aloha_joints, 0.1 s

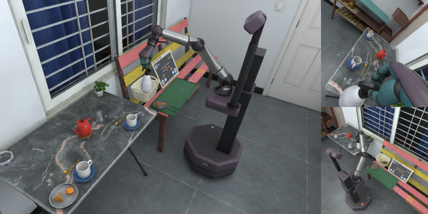R joints -10 48 69 40 -28 79 -32, 530 408 1066, 0 0 -100, 13 99 0, 7, tips 15 35 124, 23 58 126, 5 58 125, -10 43 56, -22 42 51. Torso joints 501. Base. Camera -126 1562 1771, 33 -71 -62, -88 -46 7
[-0.167, 0.831, 1.210, 0.699, -0.488, 1.371, -0.550, 0.08, 0.015, 0.035, 0.124, 0.023, 0.058, 0.126, 0.005, 0.058, 0.125, -0.010, 0.043, 0.056, -0.022, 0.042, 0.051, 0.501, 0.000, 0.000, 0.000]

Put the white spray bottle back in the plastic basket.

[-0.169, 0.830, 1.210, 0.696, -0.488, 1.373, -0.550, 0.00, 0.017, 0.060, 0.113, 0.021, 0.044, 0.120, 0.005, 0.045, 0.119, -0.010, 0.043, 0.056, -0.021, 0.042, 0.051, 0.501, -0.002, -0.010, 0.000]
